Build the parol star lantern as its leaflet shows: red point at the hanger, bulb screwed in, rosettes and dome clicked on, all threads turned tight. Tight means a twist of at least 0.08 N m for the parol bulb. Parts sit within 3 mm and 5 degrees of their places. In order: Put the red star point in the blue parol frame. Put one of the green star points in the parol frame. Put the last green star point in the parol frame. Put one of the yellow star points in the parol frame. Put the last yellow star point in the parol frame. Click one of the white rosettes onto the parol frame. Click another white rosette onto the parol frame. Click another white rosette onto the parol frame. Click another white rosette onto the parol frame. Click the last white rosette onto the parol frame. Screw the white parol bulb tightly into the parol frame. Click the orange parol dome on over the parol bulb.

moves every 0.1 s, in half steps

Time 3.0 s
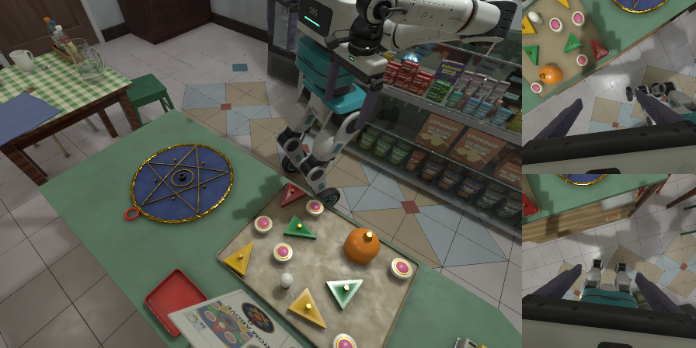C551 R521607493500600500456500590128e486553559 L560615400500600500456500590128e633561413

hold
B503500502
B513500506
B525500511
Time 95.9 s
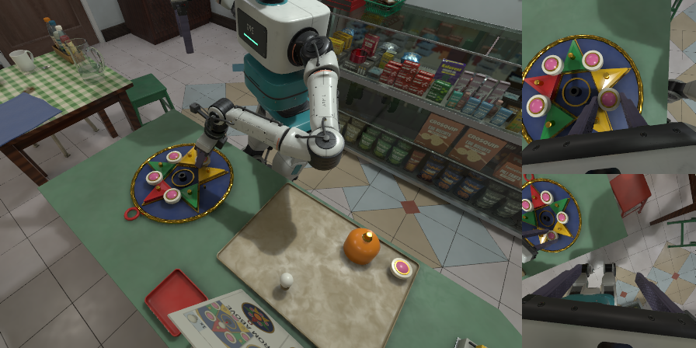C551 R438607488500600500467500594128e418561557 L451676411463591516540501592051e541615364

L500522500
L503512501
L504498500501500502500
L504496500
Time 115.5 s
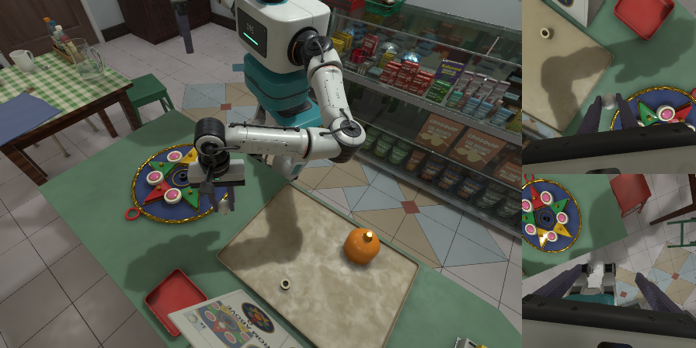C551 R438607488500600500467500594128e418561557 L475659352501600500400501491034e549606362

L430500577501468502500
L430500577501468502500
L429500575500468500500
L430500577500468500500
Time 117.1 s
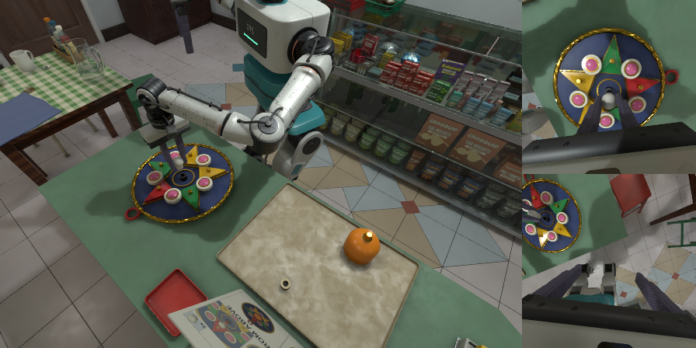C551 R438607488500600500467500594128e418561557 L435663395500600500425500434034e505612374

L500504500500492500500
L500510500500488500500
L498516501500484500500
L500520500500484500500
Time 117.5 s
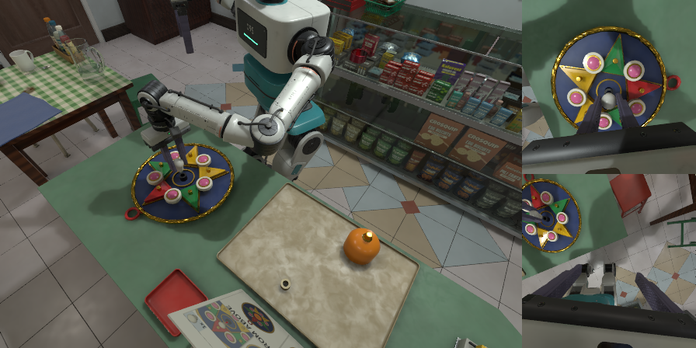C551 R438607488500600500467500594128e418561557 L435666395500600500432500426034e506613374

L501520502
L500520500500498500500
L500516500
L500514500
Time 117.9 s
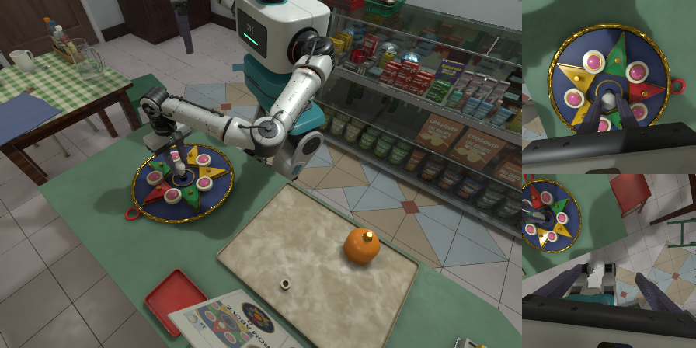C551 R438607488500600500467500594128e418561557 L435670395500600500434500425034e506615375

L500512500
L500512500
hold
L500502500
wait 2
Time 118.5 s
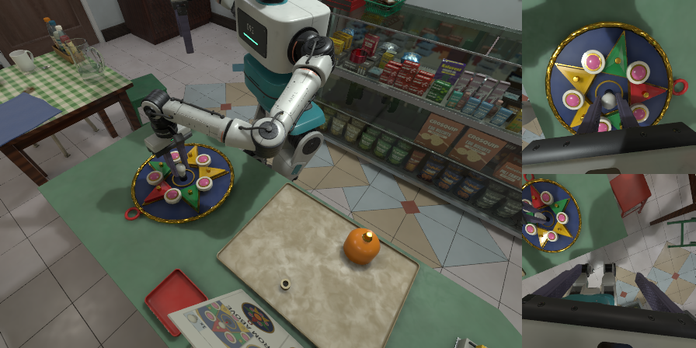C551 R438607488500600500467500594128e418561557 L435672395500600500434500425034e507616375

L500502500500542500500
L500502500500586500500e500486496
L500502500500602500500
L500502500500604500500
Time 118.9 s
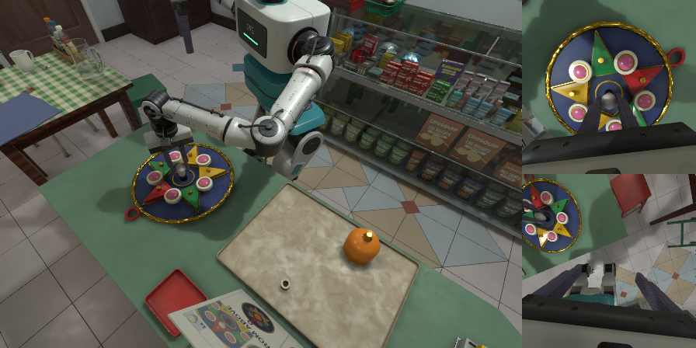C551 R438607488500600500467500594128e418561557 L435672395500600500405500468034e507614374

L500502500500604500500
L500502500500602500500
L500502500500602500500e498484496
L500502500500604500500
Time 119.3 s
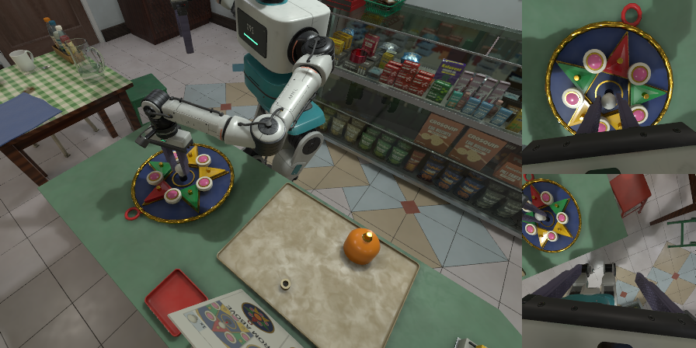C551 R438607488500600500467500594128e418561557 L435672395500600500410500545034e507612374

L500502500500604500500
L500502500500602500500
L500502500500602500500
L498502501500602500500
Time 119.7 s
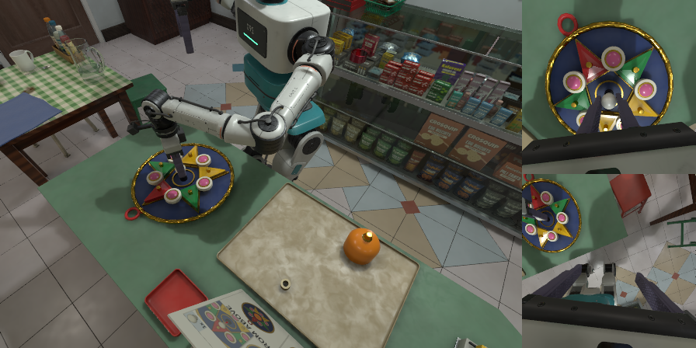C551 R438607488500600500467500594128e418561557 L435672395500600500469500595034e507610373

L498502501500602500500e501490497
L500502500500604500500
L500502500500604500500
L500502500500602500500
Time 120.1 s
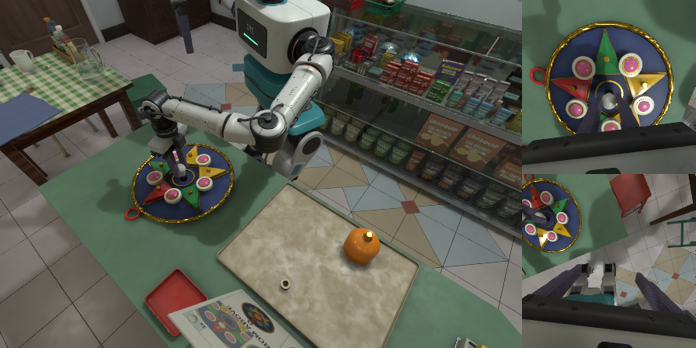C551 R438607488500600500467500594128e418561557 L435672395500600500546500589034e507609373

L498502501500602500500
L498502501502602499500e497488499
L500502500502604499500
L500502500500604500500
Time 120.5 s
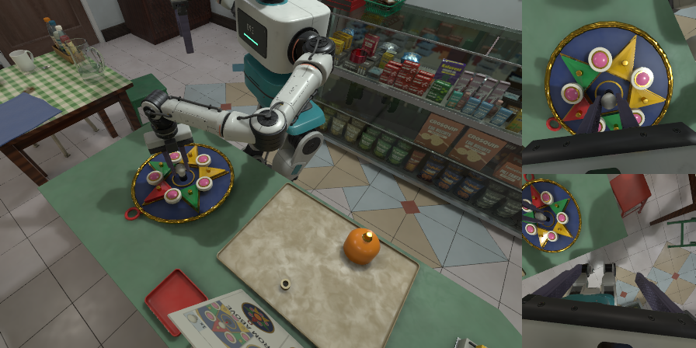C551 R438607488500600500467500594128e418561557 L435672395500600500595500530034e507607372

L500502500500602500500
L500502500500602500500
L500502500500602500500
L500502500500604500500e497488499
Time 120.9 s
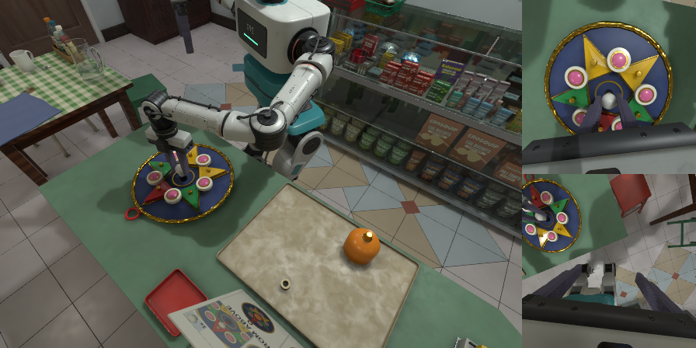C551 R438607488500600500467500594128e418561557 L435672395500600500589500454034e507606372

L500502500500604500500
L500502500500602500500
L500502500500602500500
L500502500500596500500
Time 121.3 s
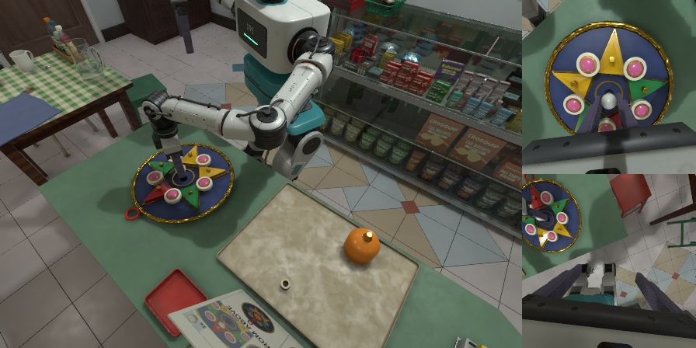C551 R438607488500600500467500594128e418561557 L435672395500600500529500404034e507605372

L500502500500560500500
hold
hold
hold
L500502500500500500510
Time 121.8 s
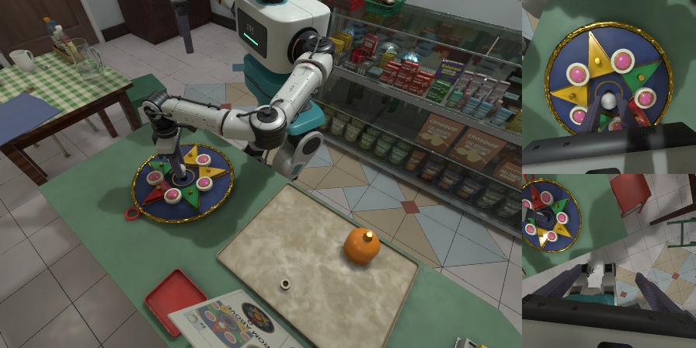C551 R438607488500600500467500594128e418561557 L435672395500600500503500400034e507605372

hold
hold
hold
hold
hold
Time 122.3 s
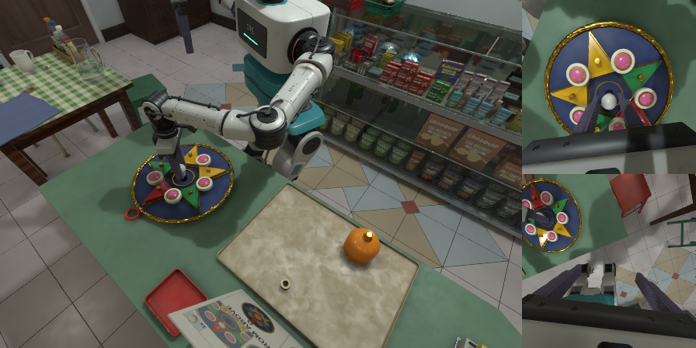C551 R438607488500600500467500594128e418561557 L435673395500600500503500400044e507605372

L498498501500476500500
L498498501500434500500e500496500
L500498500500406500500
L500498500500398500500
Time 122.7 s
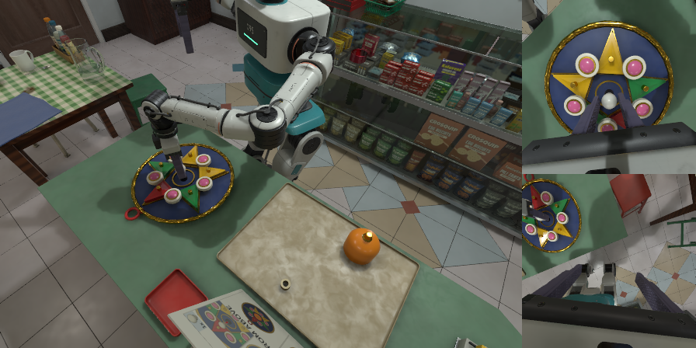C551 R438607488500600500467500594128e418561557 L435672395500600500544500410044e506605372

L500502500500398500500
L499500498500398500500
L502500499500398500500e500502500
L500500500500398500500
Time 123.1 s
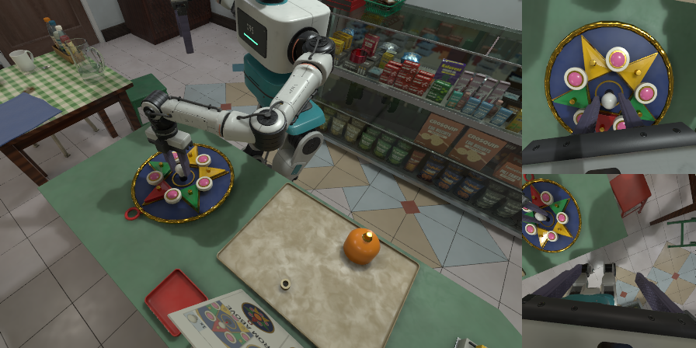C551 R438607488500600500467500594128e418561557 L435673395500600500595500468044e507606372

L500500500500398500500
L501500502500398500500
L500500500500398500500e498502501
L500500500500398500500
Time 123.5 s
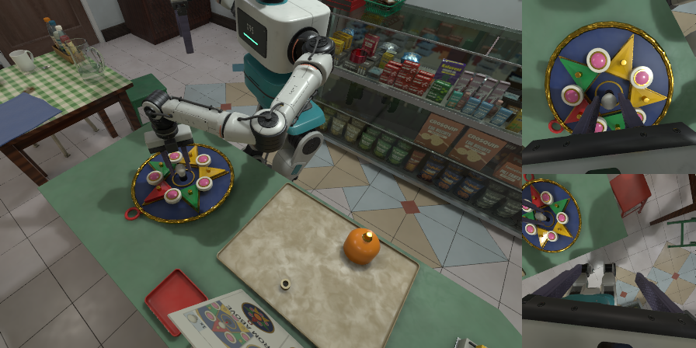C551 R438607488500600500467500594128e418561557 L435672395500600500590500544044e507607372

L500500500499398498500
L500500500499398498500
L500500500500398500500e500502500
L500500500500398500500
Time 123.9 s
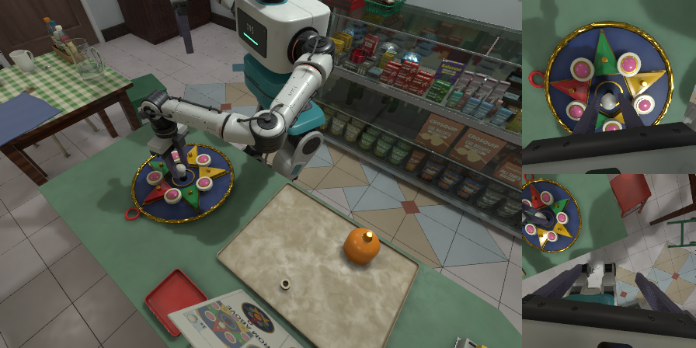C551 R438607488500600500467500594128e418561557 L435673395500600500532500595044e507609373

L500500500500398500500
L500500500500398500500
L500500500500398500500
L500500500500398500500e498502501
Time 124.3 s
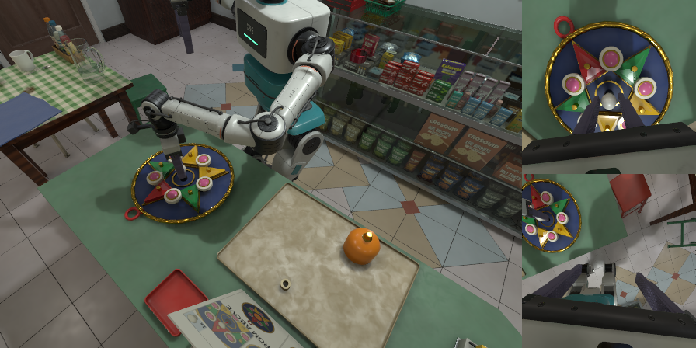C551 R438607488500600500467500594128e418561557 L435672395500600500455500589044e507611373

L500500500500398500500
L500500500500398500500
L500502500500398500500
L500500500500396500500
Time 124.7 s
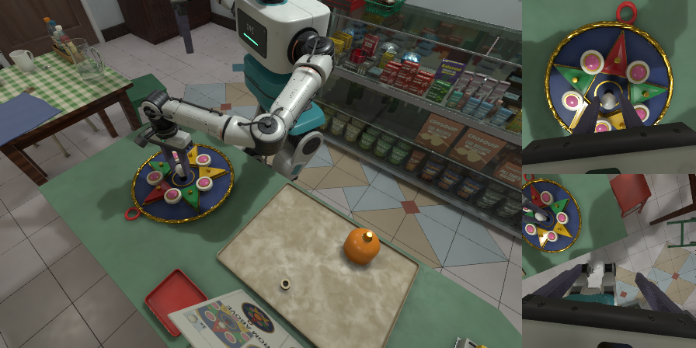C551 R438607488500600500467500594128e418561557 L435673395500600500405500532044e506612374

L500500500500398500500
L500500500500398500500e501506502
L500500500500398500500
L500500500500398500500
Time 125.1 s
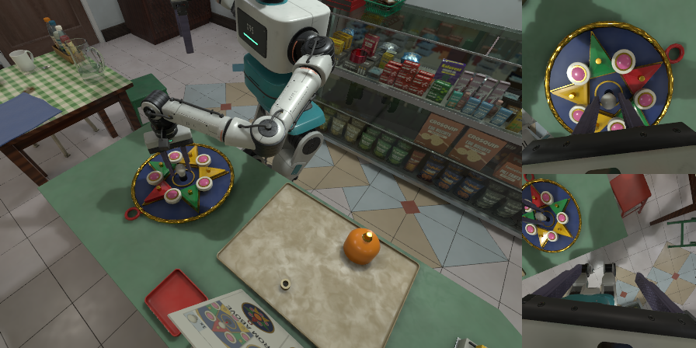C551 R438607488500600500467500594128e418561557 L435672395500600500411500455044e507614374

L500500500500422500500
L500500500498464501500
hold
L500500500500500500500
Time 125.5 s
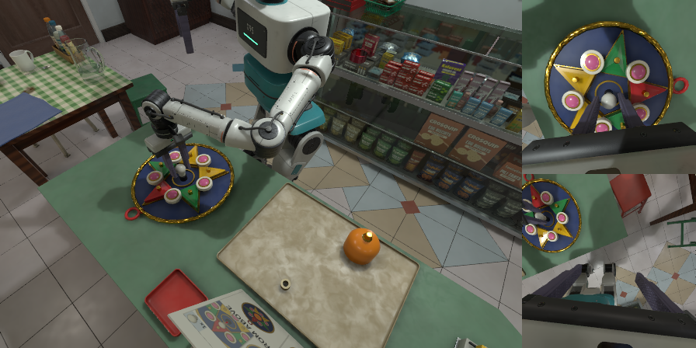C551 R438607488500600500467500594128e418561557 L435672395500600500432500426044e507616375

L500500500500500500497
hold
L500500500
hold
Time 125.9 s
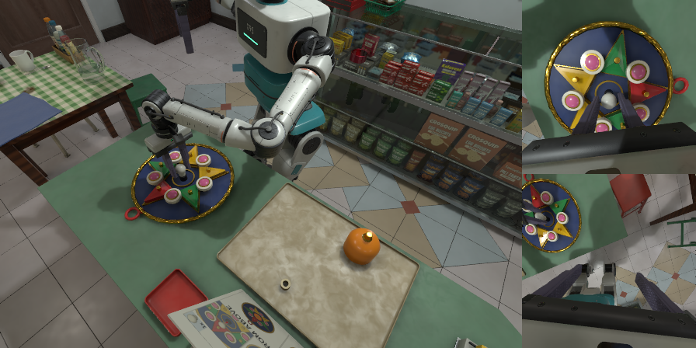C551 R438607488500600500467500594128e418561557 L435672395500600500432500426040e507616375

L500500500500500500497
hold
L500500500500500500497
hold
